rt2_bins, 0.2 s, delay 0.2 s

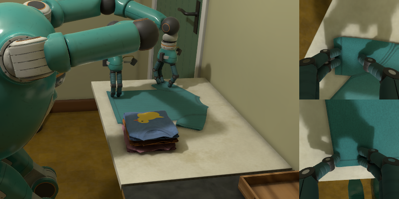R 371 128 798, 0 -2 -100, 0 -100 2, 34, tips 0 -26 145, 12 25 147, -12 25 147. L 592 198 798, -1 1 -100, 53 -85 -1, 33, tips 0 26 145, 12 -25 147, -12 -25 147. Base. Camera 135 -1285 1418, 24 88 -41, 97 -23 6

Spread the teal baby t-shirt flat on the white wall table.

0 128 128 129 128 128 128 192 128 130 128 128 127 127 128 127 127 128 129 128 128 128 128 192 128 126 128 128 130 128 128 130 128 128 128 128
